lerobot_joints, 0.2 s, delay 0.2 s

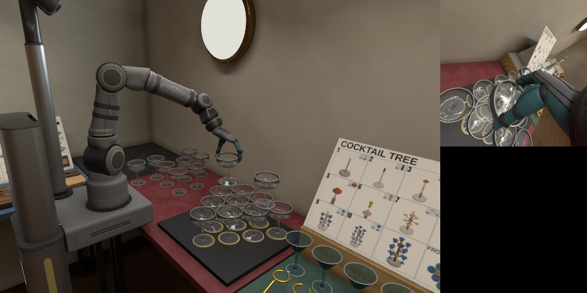R joints -30 4 -47 112 -36 46 73, 444 -179 1073, 0 0 -100, 39 -92 0, 76, tips 13 -7 104, 17 82 105, 3 83 105. Torso joints 581. Base. Camera -242 -945 1447, 61 73 -31, 77 -64 2
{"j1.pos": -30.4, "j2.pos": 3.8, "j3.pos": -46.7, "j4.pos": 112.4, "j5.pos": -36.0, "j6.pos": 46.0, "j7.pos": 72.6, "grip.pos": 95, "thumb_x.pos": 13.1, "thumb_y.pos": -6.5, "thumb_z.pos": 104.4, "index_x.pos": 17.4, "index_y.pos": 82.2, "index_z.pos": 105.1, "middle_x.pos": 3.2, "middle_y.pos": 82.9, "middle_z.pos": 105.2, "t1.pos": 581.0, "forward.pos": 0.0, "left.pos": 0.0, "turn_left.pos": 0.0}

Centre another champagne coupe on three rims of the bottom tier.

{"j1.pos": -21.1, "j2.pos": 4.2, "j3.pos": -53.1, "j4.pos": 111.3, "j5.pos": -33.4, "j6.pos": 44.6, "j7.pos": 66.9, "grip.pos": 76, "thumb_x.pos": 13.6, "thumb_y.pos": 28.0, "thumb_z.pos": 106.0, "index_x.pos": 16.1, "index_y.pos": 56.3, "index_z.pos": 105.2, "middle_x.pos": 4.2, "middle_y.pos": 72.0, "middle_z.pos": 106.2, "t1.pos": 581.1, "forward.pos": 0.2, "left.pos": 0.3, "turn_left.pos": 0.0}
